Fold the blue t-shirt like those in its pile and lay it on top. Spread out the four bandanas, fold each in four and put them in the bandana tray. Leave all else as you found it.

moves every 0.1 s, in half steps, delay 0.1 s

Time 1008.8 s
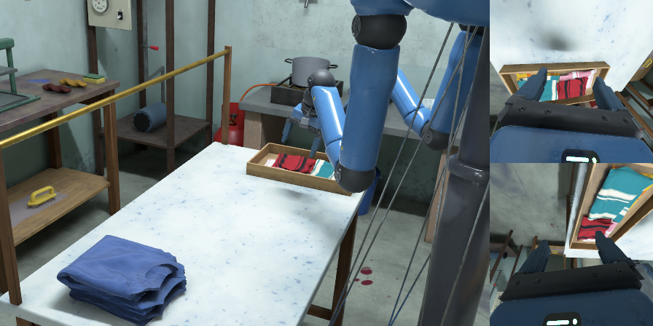C523 R594647704455589509494507400087e653635637 L547652640482595525415472544088e576636560

R522488505507500504500 L455486442504506508500
R523488506507500504503 L454486439503506505500
R523490506505500504500 L450488438502506504500
R523494506505500504500 L449492437501506506503
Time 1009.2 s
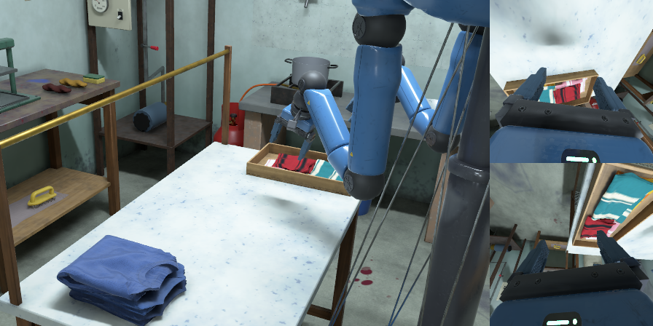C523 R599644705452586514493512401093e655635635 L537648626479593529418467548091e579636550

R521496507503500503500 L452496442501508506500
R518496507 L458496447499506504500
R515498504502500501500 L466498459497504503500
R509500502 L476500472499504502500
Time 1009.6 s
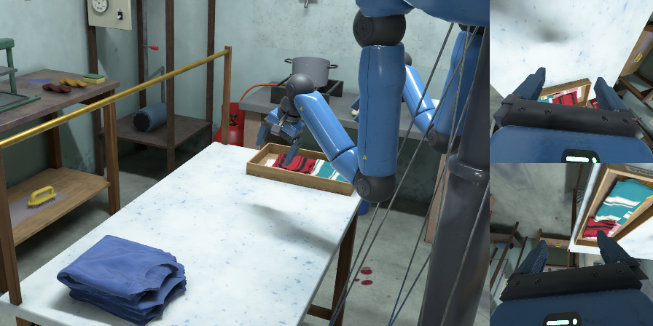C523 R603644706450585515493514401093e656635633 L527647614478593530422464551094e585635546

R504500501 L489500485
R502500501
L500500500
hold
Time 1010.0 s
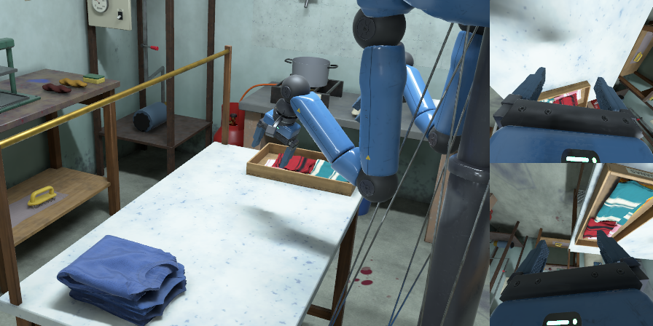C523 R604644706450585516493514401093e657636633 L524647611478593530423464553094e587635546

hold
hold
hold
hold
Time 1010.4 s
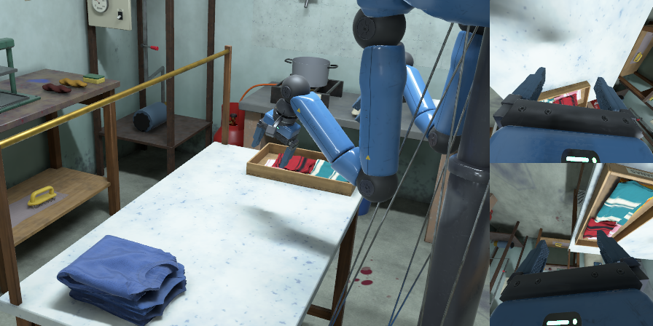C523 R604644707450585516493514401093e657636633 L524647611478593530423464553094e587635546

hold
hold
hold
hold
